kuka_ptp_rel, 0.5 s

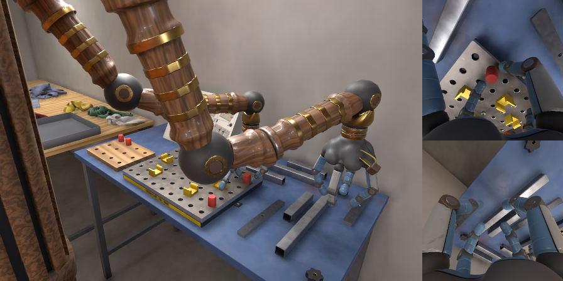R joints 36 13 -11 95 3 -108 -114, 574 -488 1005, 0 0 -100, 0 100 0, 59, tips 0 -40 179, 39 0 179, 0 40 179, -40 0 179. L joints -47 29 20 60 -9 -87 119, 617 -150 915, 0 0 -100, -3 -100 0, 47, tips 0 32 179, 145 0 159, 0 -35 179, -144 0 159. Torso joints 652. Base. Camera -163 -663 1454, 69 61 -39, 67 -74 1

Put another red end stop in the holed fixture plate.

R: GRIP(59.6)
L: PTP_REL {A1 -0.94, A2 -0.57, A3 -0.25, A4 9.91, A5 0.23, A6 -9.28, A7 -0.44}
L: GRIP(43.3)
L: SET_middle({middle_x 0.0, middle_y 1.2, middle_z -0.2})
